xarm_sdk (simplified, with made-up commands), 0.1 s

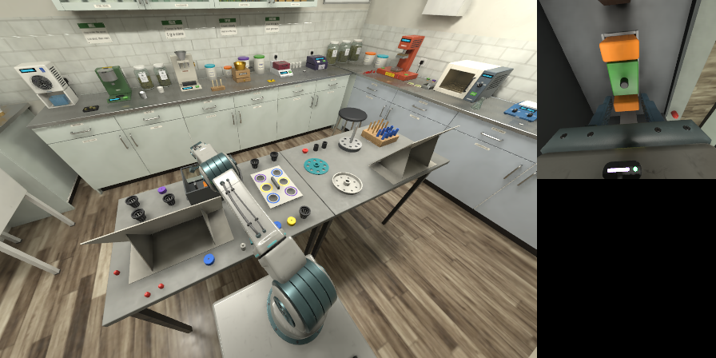R 749 58 909, 0 -26 -97, 100 1 0, 51. Base. Camera -2 116 1621, 64 -30 -71, -42 -91 0
arm.set_servo_cartesian([748.7, 58.3, 908.8, -179.7, 14.8, 90.9])
arm.set_gripper_position(393)
base.move(0.0, 0.0, 0.0)

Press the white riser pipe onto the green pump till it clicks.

arm.set_servo_cartesian([748.1, 58.1, 935.4, -179.9, 14.6, 90.8])
